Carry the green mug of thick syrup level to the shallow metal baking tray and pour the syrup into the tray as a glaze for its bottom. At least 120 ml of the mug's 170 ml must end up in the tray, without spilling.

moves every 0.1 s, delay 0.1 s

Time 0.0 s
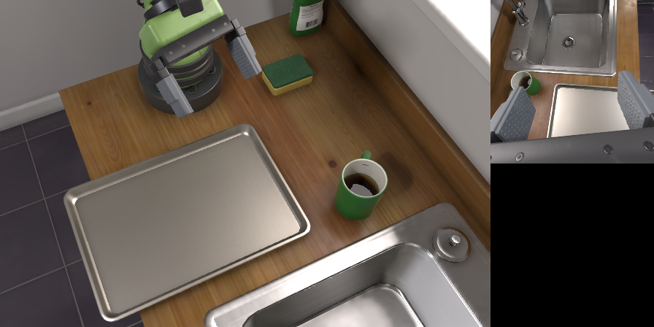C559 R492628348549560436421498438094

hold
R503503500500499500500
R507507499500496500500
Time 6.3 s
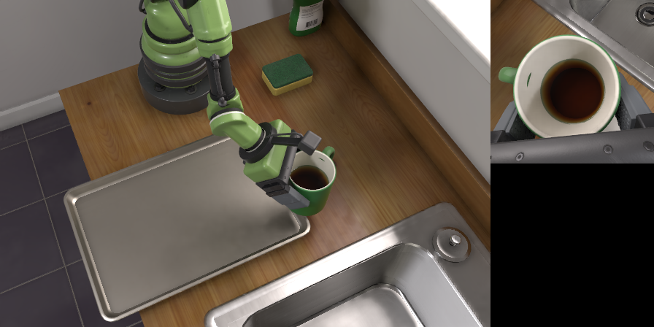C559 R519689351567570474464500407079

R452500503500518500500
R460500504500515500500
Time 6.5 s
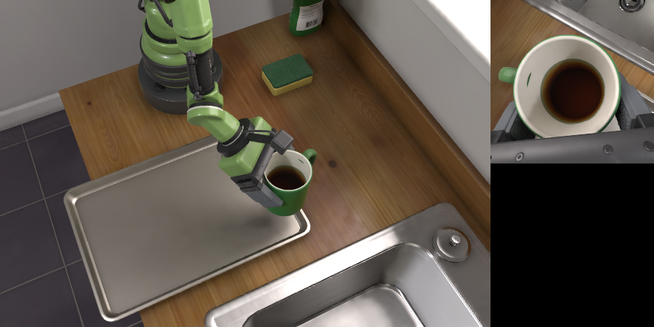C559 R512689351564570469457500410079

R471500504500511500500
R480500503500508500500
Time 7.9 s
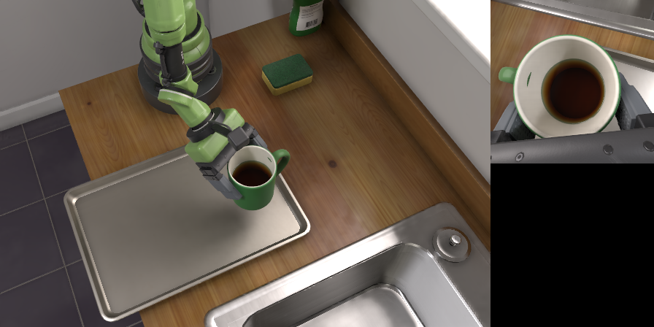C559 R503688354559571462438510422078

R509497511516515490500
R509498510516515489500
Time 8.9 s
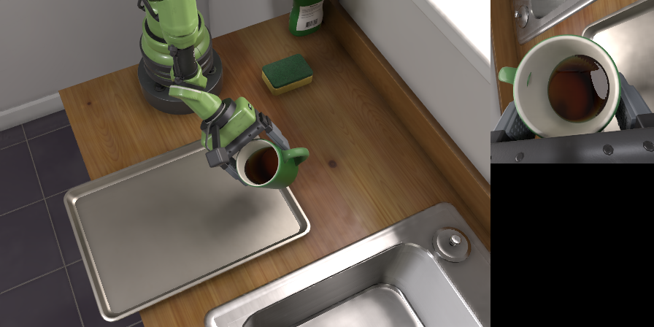C559 R510689360569564465427561468078

R504500501511512485500
R503500501509511486500
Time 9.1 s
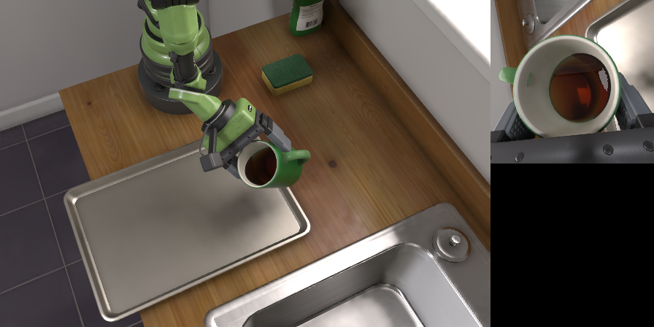C559 R511689360572560465431569478078

R502500500508510486500
R501500500507509487500
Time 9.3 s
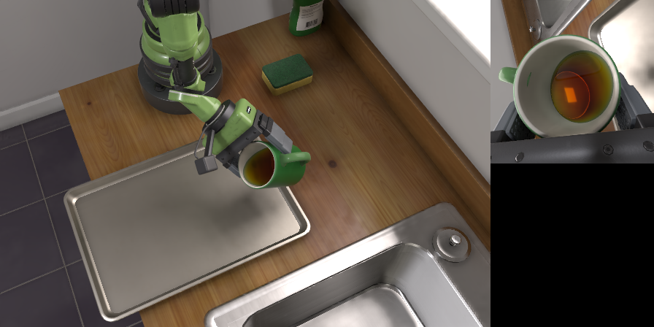C559 R512689360574556463436575486078

R501500500507508487500
R501500499506508487500
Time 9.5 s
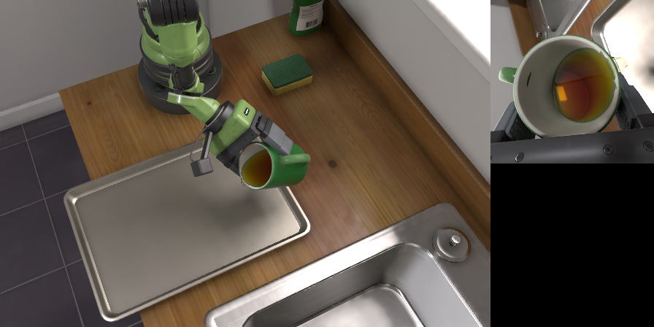C559 R512689360577551461443582494078

R501500499506508487500
R500501499505508487500
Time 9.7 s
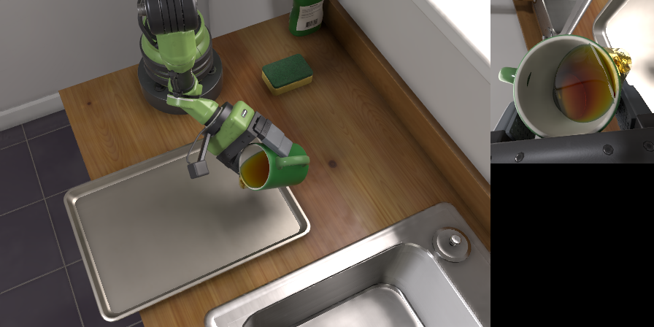C559 R512689360578548459447585498078

R499501499505508487500
R499501499505508487500
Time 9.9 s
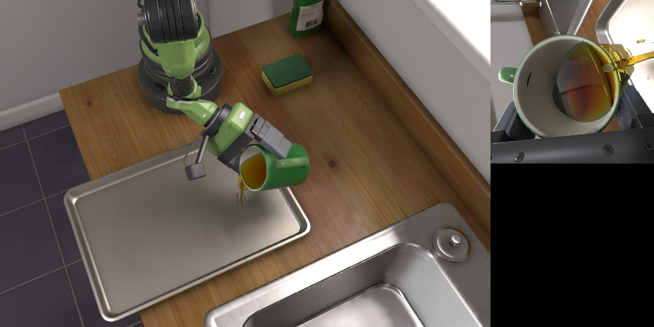C559 R512690360580542457455589504078

R499501499505507487500
R499501499504507486500
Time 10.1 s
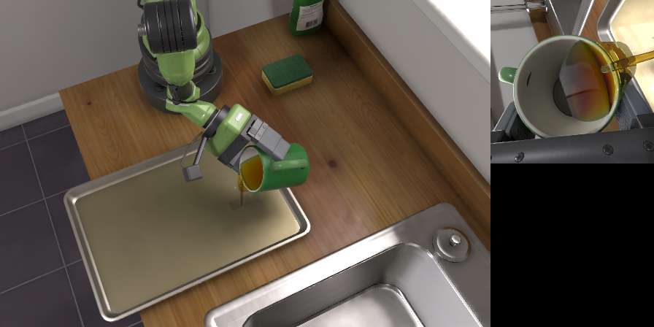C559 R512690360581537454462592509078

R498502499504507486500
R497502499504507486500
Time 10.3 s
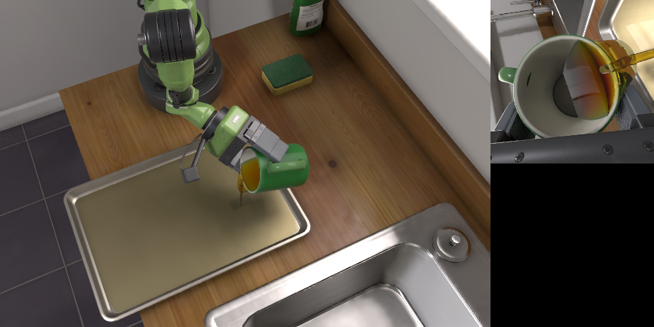C559 R512690360581533452468594512078

R497502499504507486500
R497502499503507486500
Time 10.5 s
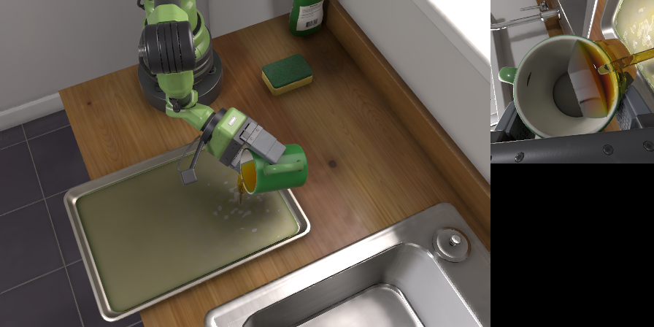C559 R511691360582528450477596515078

R497502499503507486500
R496502498503507486500
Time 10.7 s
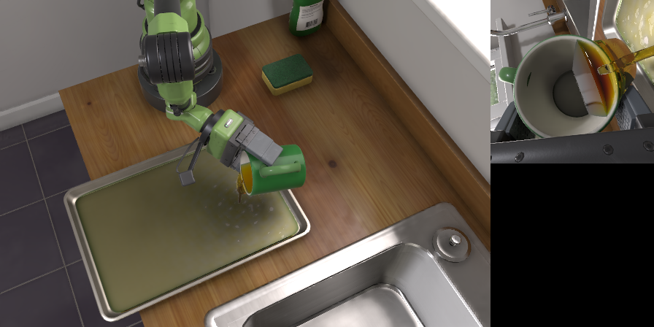C559 R511691359582521446487597518078

R496502498503506487500
R496502499502505488500
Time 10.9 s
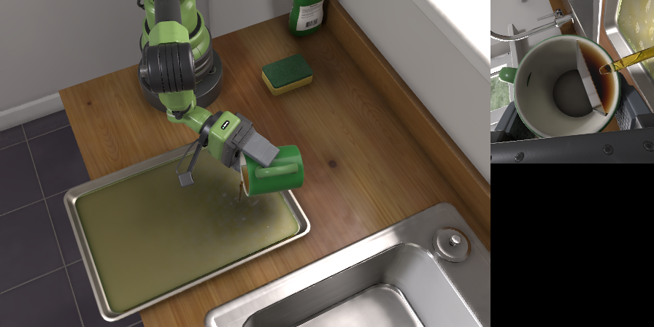C559 R510692359581515443496598521078

R498501500501503491500
R499500500500502495500
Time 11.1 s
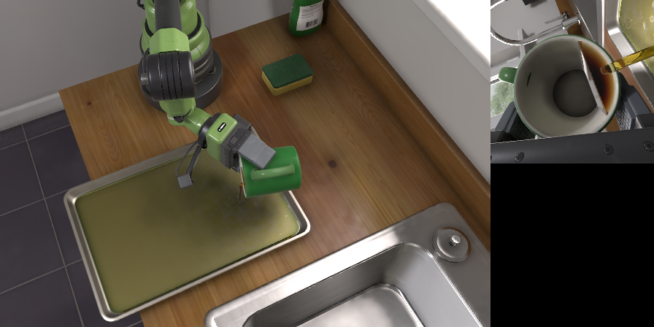C559 R510692359580512442501598521078

R500500500
hold
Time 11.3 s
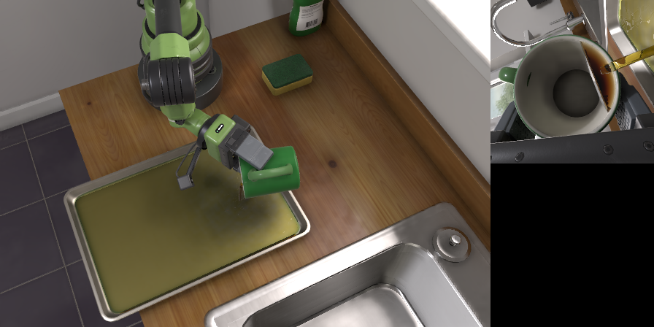C559 R510692359580510441504598521078

hold
hold
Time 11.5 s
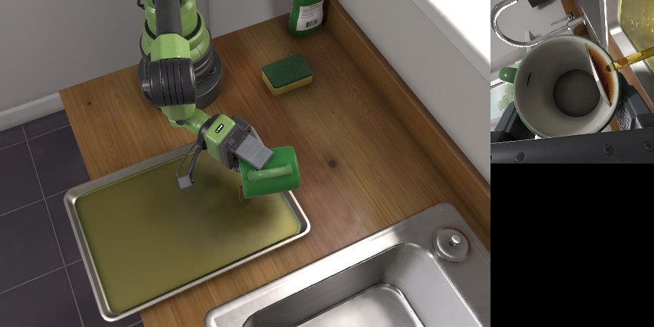C559 R510692359580510441504598521078

hold
hold
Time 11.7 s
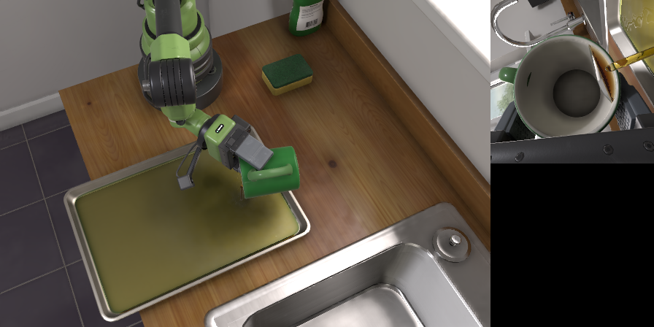C559 R510692359580510441504598521078

hold
R501499500499499502500
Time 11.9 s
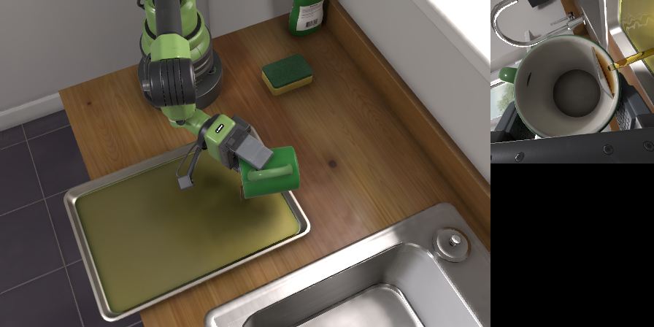C559 R510692359580510441504598521078

R502498500499497506500
R503497501498495511500
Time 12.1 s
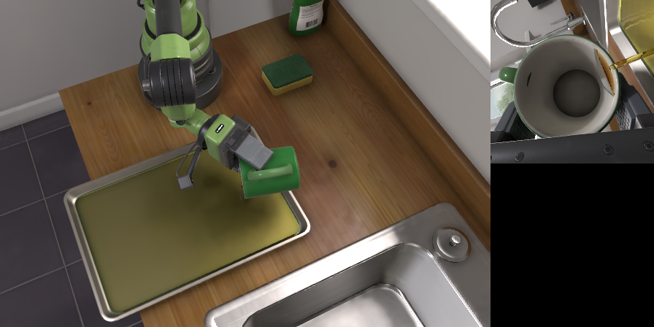C559 R510692359580511441502598521078

R504496501497493516500
R504496502496491519500
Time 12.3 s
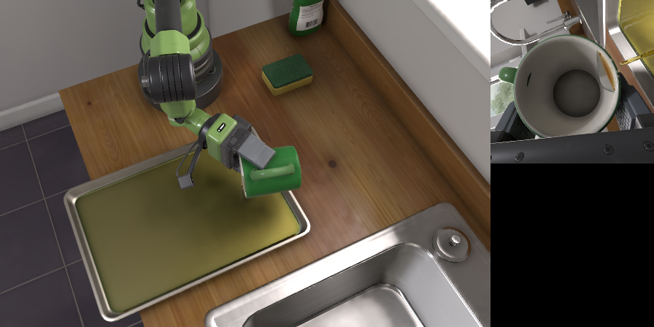C559 R510692359581516444495598520078

R504496502495490520500
R503496502494490520500
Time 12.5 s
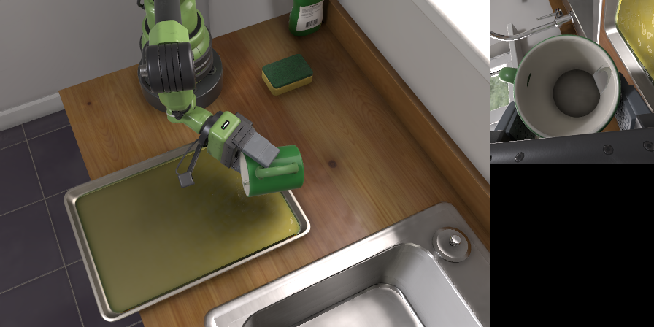C559 R511691360582526449479597516078

R503496502494490520500
R502496502493489520500
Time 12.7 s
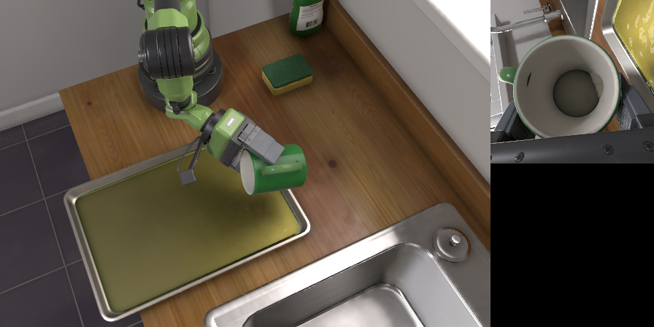C559 R512690360581534452467594511078

R501496501492489520500
R500496501492488519500
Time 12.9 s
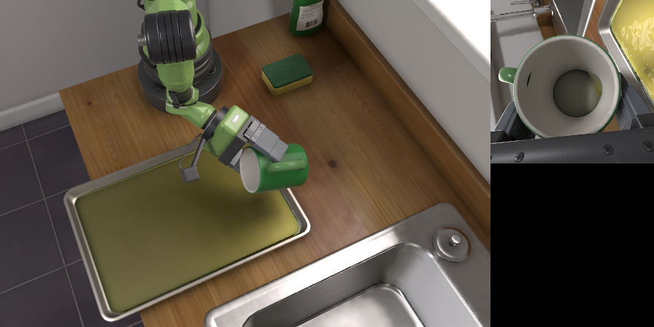C559 R512690360580542456456589505078

R499497501491488518500
R498497501490488518500
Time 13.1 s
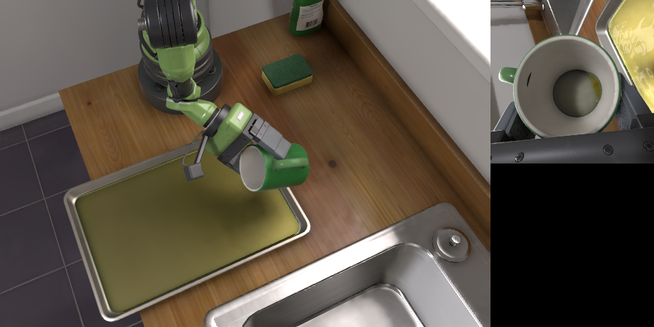C559 R512689360578548460446584497078

R498498500490488518500
R497498500489488517500
